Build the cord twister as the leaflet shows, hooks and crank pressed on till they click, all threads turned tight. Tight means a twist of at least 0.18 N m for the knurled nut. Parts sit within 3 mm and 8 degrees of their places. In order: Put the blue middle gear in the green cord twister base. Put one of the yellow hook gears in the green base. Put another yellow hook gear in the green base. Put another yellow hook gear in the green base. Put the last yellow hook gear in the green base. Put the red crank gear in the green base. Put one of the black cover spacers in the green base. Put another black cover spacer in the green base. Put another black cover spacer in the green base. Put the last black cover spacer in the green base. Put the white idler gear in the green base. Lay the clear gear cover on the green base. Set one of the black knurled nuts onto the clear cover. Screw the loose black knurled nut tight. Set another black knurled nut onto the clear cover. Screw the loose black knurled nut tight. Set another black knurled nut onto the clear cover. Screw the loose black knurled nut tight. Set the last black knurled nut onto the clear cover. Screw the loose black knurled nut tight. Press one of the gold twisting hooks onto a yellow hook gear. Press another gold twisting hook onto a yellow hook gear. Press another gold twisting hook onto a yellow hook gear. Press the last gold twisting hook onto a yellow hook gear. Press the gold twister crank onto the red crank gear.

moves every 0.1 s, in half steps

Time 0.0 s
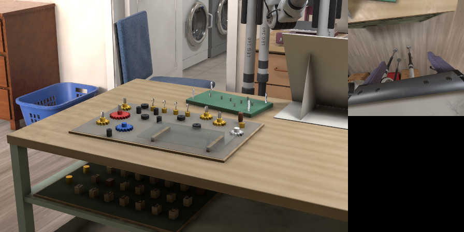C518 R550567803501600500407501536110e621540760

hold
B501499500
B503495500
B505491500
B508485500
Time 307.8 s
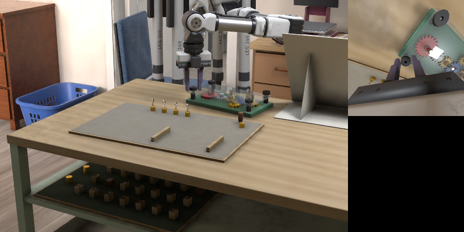C518 R517632725501600500598499518031e601585754

R500500500500378500500
R500500500500378500500
R500500500500378500500
R500500500500378500500
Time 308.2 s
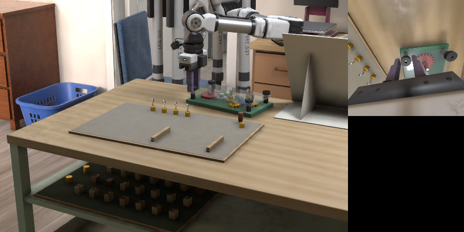C518 R517632725501600500543500590031e601587754

R502500501500378500500
R502500501500378500500
R500500500500378500500
R500500500500380500500
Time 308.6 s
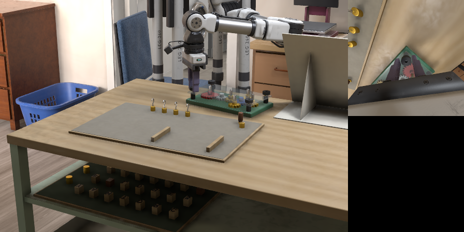C518 R517632725501600500462500592031e601588754

R499500502500380500500
R499500502500378500500
R500500500500378500500
R500500500500378500500
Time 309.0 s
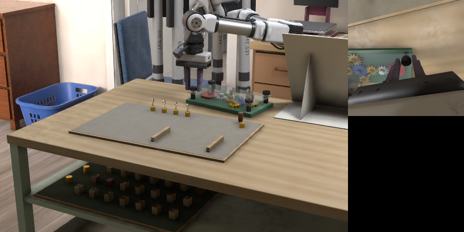C518 R517632725501600500406501534031e601590754

R498500499500378500500
R498500499500378500500
R500500500500378500500
R500500500500380500500
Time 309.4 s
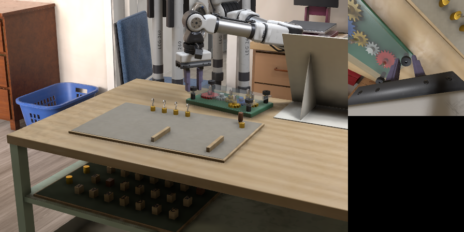C518 R517632725501600500412501453031e600592754

R500500500500380500500
R498500499500378500500
R500500500500384500469
R500500500500420500500
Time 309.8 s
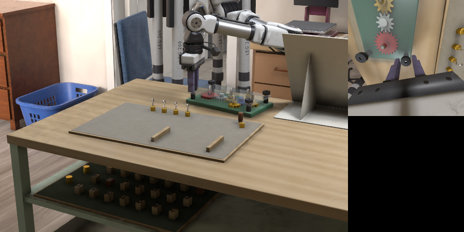C518 R517632725500600500473500404031e600594754

R500500500500464500500
R500500500500504500500
R500500500500534500500
R500500500500570500500
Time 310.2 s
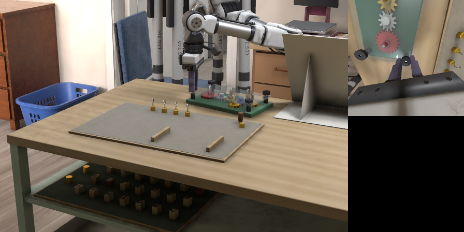C518 R517632725500600500466500406023e600595754

R500500500500600500500
R500500500500614500500
R502500501500618500500
R502500501500618500500
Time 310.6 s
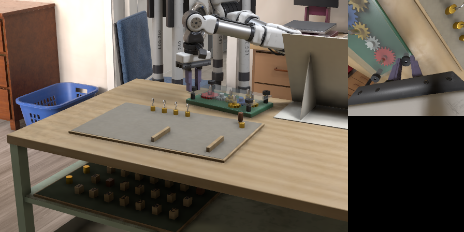C518 R517632725501600500410501457023e599596754

R502500501500618500500
R502500501500618500500
R502500501500618500500
R502500501500618500500
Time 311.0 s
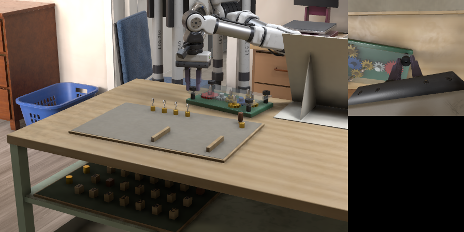C518 R517632725501600500407501536023e599596754

R502500501500618500500
R502500501501618498500
R503500499501618498500
R503500499501618498500
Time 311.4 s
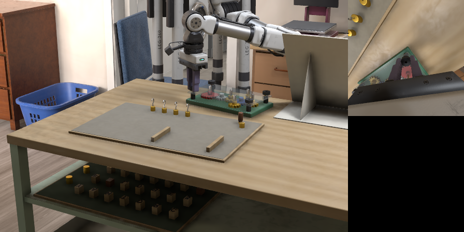C518 R517632725501600500462500592023e599597754

R503500499501618498500
R503500499501620498500
R503502499501620498500
R503502499501618498500
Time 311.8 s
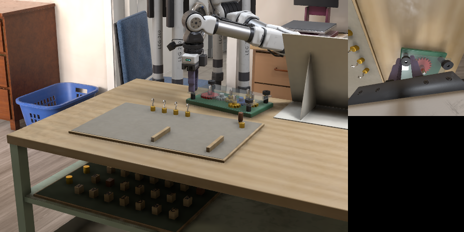C518 R517632725501600500542500591023e599597754

R503502499501618498500
R503502499501618498500
R501502498501618498500
R501502498500618500500
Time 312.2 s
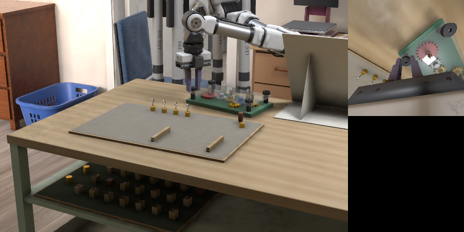C518 R517632725501600499591500542023e599597754

R501502498500618500500
R501502498500618500500e521394503
R501502498500618500500
R501502498500618500500
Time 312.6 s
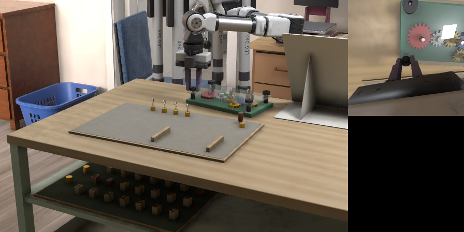C518 R517632725500600500589500454023e601584754

R500502500500612500510e498506499
R500502500500578500508
R500502500500538500500
R500502500500512500500
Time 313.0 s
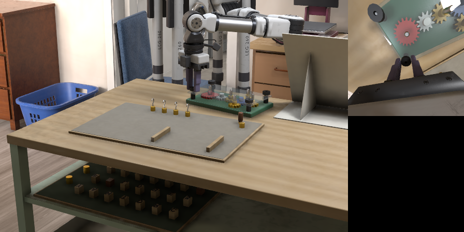C518 R517632725500600500559500419031e601585754

hold
hold
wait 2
R500500500500456500500
R501500498500414500500e501492498
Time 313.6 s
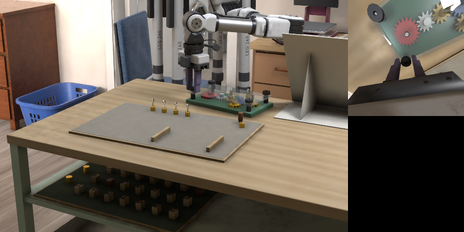C518 R517632725500600500565500424031e601586754

R501500498500388500500
R501498498498388499500e502488501
R500500500500388500500
R500500500500388500500e502490501
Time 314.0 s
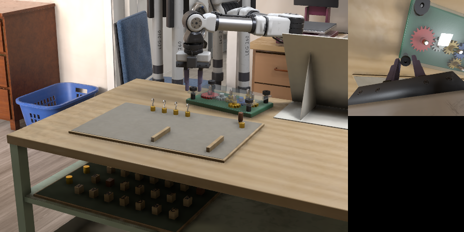C518 R517632725501600499598499481031e602584754

R502500501500386500500
R502500501501386498500e500488500
R499500502500386500500
R500500500500388500500e500492500
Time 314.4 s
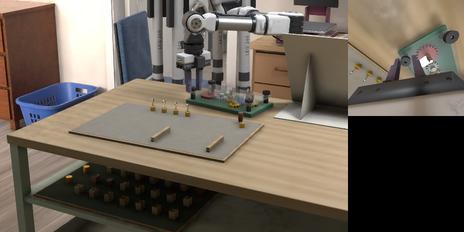C518 R517632725501600500577499563031e601583754

R500498500500388500500
R500500500500388500500e500488500
R500500500500386500500
R500500500500386500500e499486502
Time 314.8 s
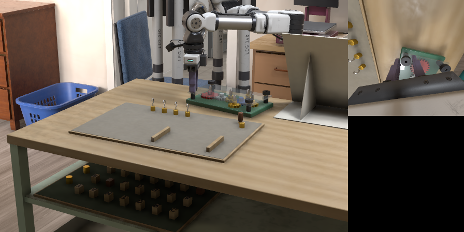C518 R517632725501600500511500599031e602581754

R502502501500386500500
R500500500500388500500
R500496500500388500500e502488501
R499500502500388500500
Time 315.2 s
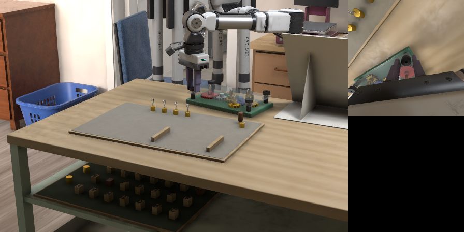C518 R517632725501600501438500578031e602579755

R500500500500388500500e501480503
R500502500500388500500
R500498500500386500500
R499498502500386500500e502490501
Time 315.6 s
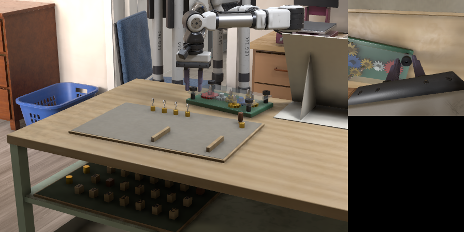C518 R517632725501600501401501512031e602577755

R500500500500386500500
R498500499500388500500e499480502
R498502499500388500500
R500500500500388500500
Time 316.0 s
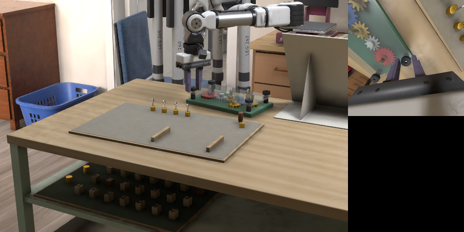C518 R517632726501600501421501439031e602573755

R500498500500386500500e501484503
R500500500500394500469
R498500499500426500500
R500500500500466500500
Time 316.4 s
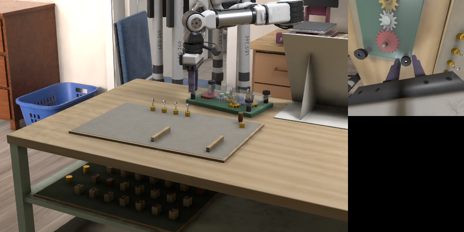C518 R517632725501600501477501403031e601571756

R500500500500504500500
R502500501500534500500e502500501
R500500500500570500500
R500500500500598500500e503512499
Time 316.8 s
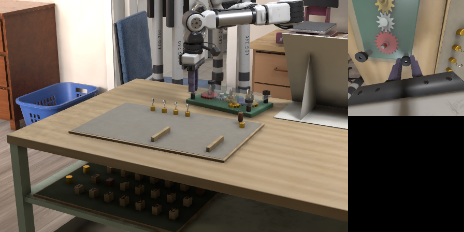C518 R517632725501600501459501409023e601572755

R500500500500614500500
R502500501500618500500e504516500
R502502501500620500500
R502502501500618500500e498510499
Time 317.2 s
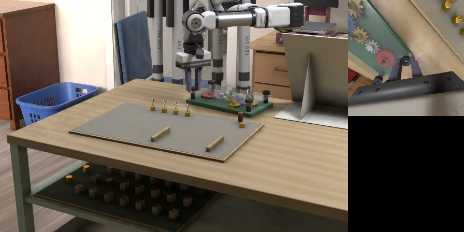C518 R517632725501600500406501466023e602575755

R502502501500618500500
R502502501502618501500
R502502501502618501500e503514499
R502502501500618500500
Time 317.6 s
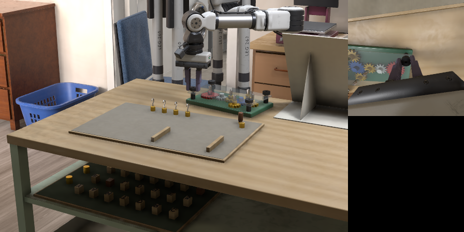C518 R517632725501600500411501545023e602578755

R502502501500618500500
R502502501501618498500e496508498
R503502499501618498500
R503502499501618498500e498506499
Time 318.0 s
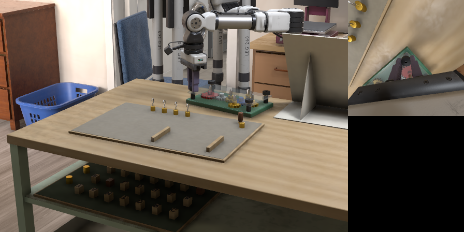C518 R517632725501600500471500596023e601580755

R503502499501620498500
R503502499501620498500e501506498
R503502499501618498500
R503502499500618500500
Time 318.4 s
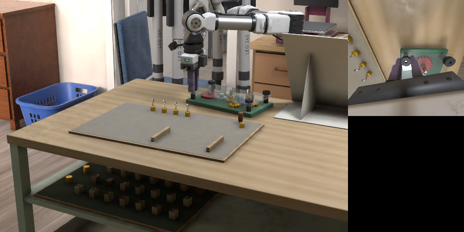C518 R517632725501600500550500587023e602582754

R503502499501618498500e497506501
R501502498501618498500
R501502498500618500500e500508500
R500502500500618500500
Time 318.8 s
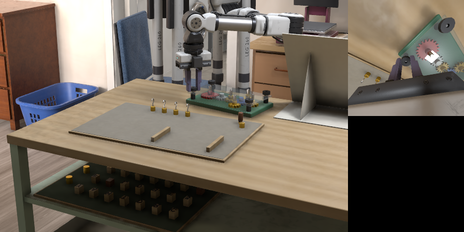C518 R517632725501600500597499523023e601584754

R500502500500618500500e502504501
R500502500500618500500
R500502500500618500500
R500502500500612500510e501502498
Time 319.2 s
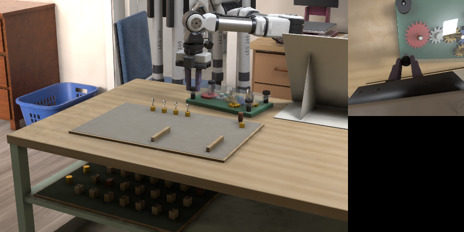C518 R517632725500600500584500446023e601585754

R500502500500578500508
R500502500500540500500
hold
hold
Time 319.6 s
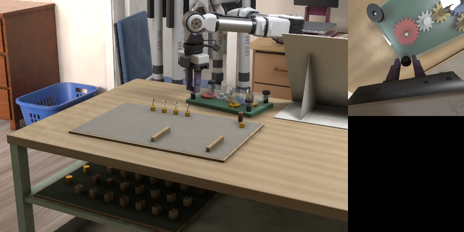C518 R517633725500600500559500419031e602585754

hold
hold
hold
R500500500500456500500
R500500500500412500500
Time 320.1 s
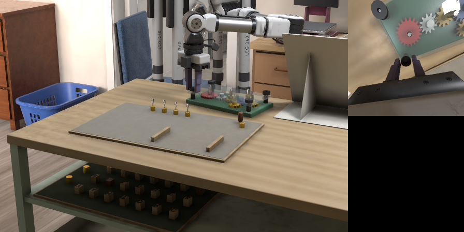C518 R517632725500600500572500431031e601585754

R500500500500386500500e501494498
R501500498500384500500
R503500499500382500500
R502500501500382500500
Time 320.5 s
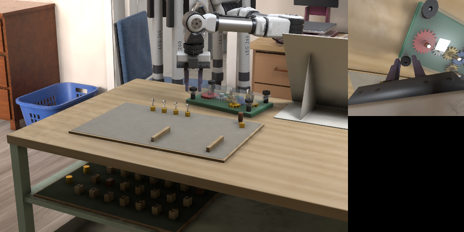C518 R517633725500600500600500504031e602585754

R500500500500384500500
R500500500500384500500
R500500500500384500500
R500500500500382500500
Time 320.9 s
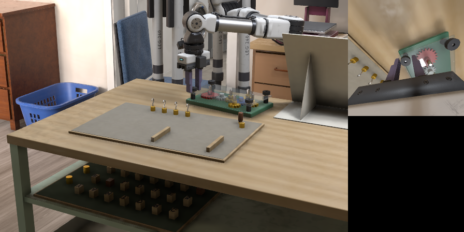C518 R517632725501600500567500574031e601586754

R500500500500384500500
R500500500501384498500
R500500500501384498500
R499500502500382500500
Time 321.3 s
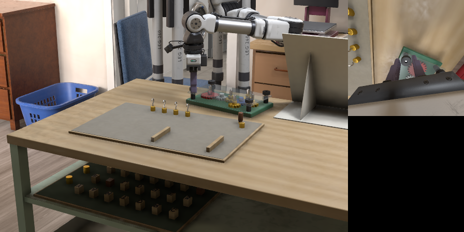C518 R517632725502600500493500600031e601587754

R499500502500382500500
R500500500500384500500
R500500500500384500500
R500500500500384500500
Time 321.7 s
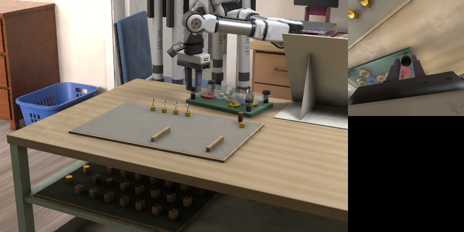C518 R517632725501600500423500564031e601589754

R499500502500384500500
R500500500500384500500
R500500500500384500500
R500500500500390500469
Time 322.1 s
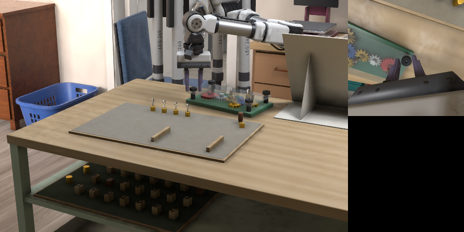C518 R517632725501600501401501490031e601591754

R500500500500422500500
R500500500500464500500
R500500500500504500500
R500500500500534500500
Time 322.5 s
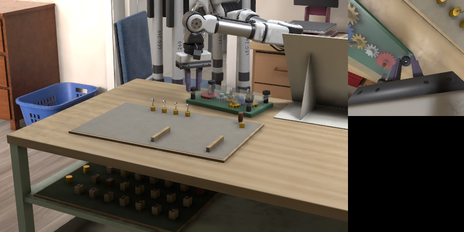C518 R517632725500600500405500470025e600592754

R502500501500570500500
R502500501500598500500
R502500501500614500500
R502500501500618500500
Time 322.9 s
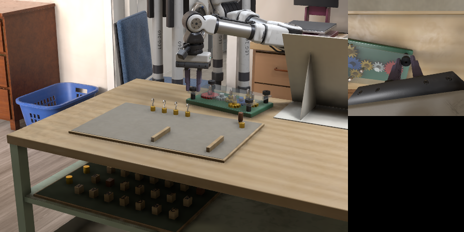C518 R517632725501600501406500535025e600593754

R502500501500618500500
R502500501500618500500
R502500501500618500500
R503500499500618500500
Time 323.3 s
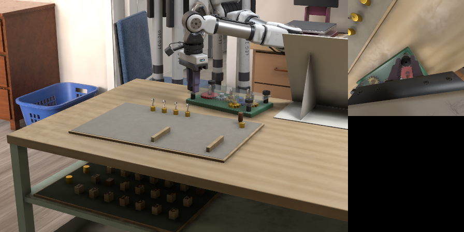C518 R517632725501600500451500587025e600594754

R503500499500618500500
R503500499500616500500
R503500499500616500500
R503500499500618500500
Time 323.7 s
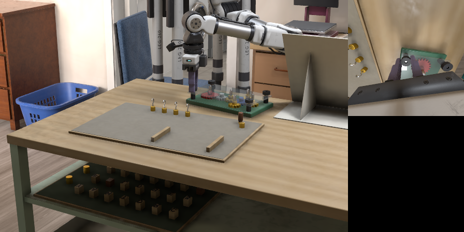C518 R517632725501600500538500593025e599595754

R503500499500618500500
R501500498500618500500
R501500498500618500500
R501500498500618500500
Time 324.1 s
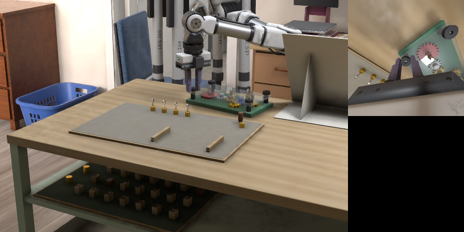C518 R517632725501600500593499537025e599595754

R501500498500616500500e516408503
R501500498500616500500
R501502498500616500500e510452502
R500500500500612500500
